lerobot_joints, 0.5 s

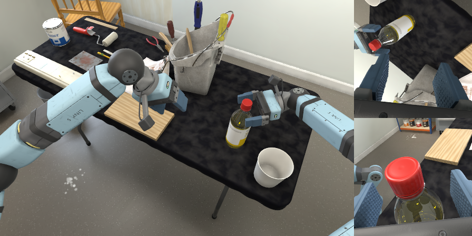R joints -41 104 24 86 4 76 -103, 550 -531 203, 17 97 -20, 98 -17 -2, 94. L joints 97 -12 -65 68 -86 83 -125, 518 -272 352, -4 -52 -85, 46 75 -48, 62. Torso joints 102. Camera 125 -198 829, 58 -13 -80, -25 -97 -3
{"right_j1.pos": -41.1, "right_j2.pos": 104.1, "right_j3.pos": 24.4, "right_j4.pos": 85.8, "right_j5.pos": 4.2, "right_j6.pos": 75.8, "right_j7.pos": -102.8, "right_grip.pos": 100, "left_j1.pos": 97.2, "left_j2.pos": -12.5, "left_j3.pos": -64.9, "left_j4.pos": 68.1, "left_j5.pos": -85.6, "left_j6.pos": 83.3, "left_j7.pos": -125.5, "left_grip.pos": 66, "t1.pos": 101.6}

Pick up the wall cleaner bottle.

{"right_j1.pos": -50.6, "right_j2.pos": 105.5, "right_j3.pos": 24.7, "right_j4.pos": 84.0, "right_j5.pos": 7.2, "right_j6.pos": 75.4, "right_j7.pos": -112.9, "right_grip.pos": 100, "left_j1.pos": 97.2, "left_j2.pos": -12.5, "left_j3.pos": -64.9, "left_j4.pos": 68.1, "left_j5.pos": -85.6, "left_j6.pos": 83.3, "left_j7.pos": -125.5, "left_grip.pos": 66, "t1.pos": 101.6}
